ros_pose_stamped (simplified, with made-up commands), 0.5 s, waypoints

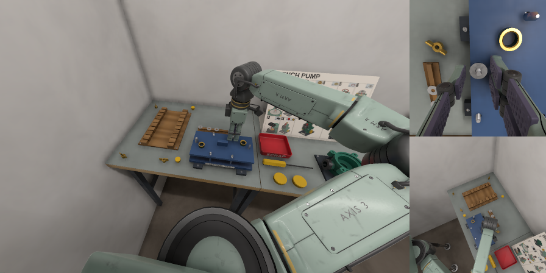R 652 -41 95, 0 0 -100, -100 0 0, 32. Base. Camera 234 13 519, 66 11 -74, 16 -99 0
pose: {position: {x: 0.6517, y: -0.0414, z: 0.0953}, orientation: {x: 0.708, y: -0.706, z: 0.000, w: 0.002}}
gripper: {position: 0.0317}
base: {forward: 0.0000, left: 0.0000, turn_left: 0.000}

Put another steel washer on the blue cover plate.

pose: {position: {x: 0.6609, y: -0.0341, z: 0.1313}, orientation: {x: 0.708, y: -0.706, z: 0.000, w: 0.001}}
base: {forward: 0.0001, left: 0.0000, turn_left: 0.000}
